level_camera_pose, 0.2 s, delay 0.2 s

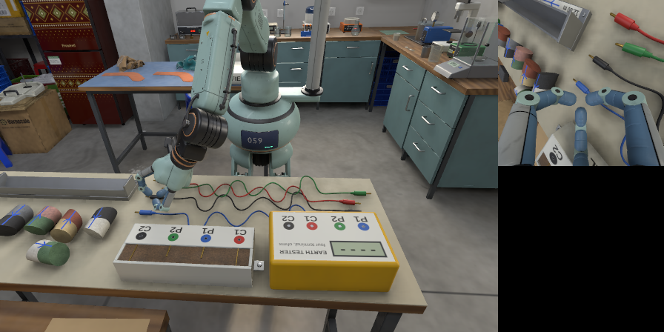R -254 462 554, -61 79 7, 78 62 -7, 17, tips 0 -17 133, 14 8 132, -14 8 132. Base. Camera 516, -2 56 83, 100 3 0
R436615388439579507578562493017t500500500i500500500m500500500 B500500500

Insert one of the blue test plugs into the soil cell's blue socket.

R433624388438579507578562493017
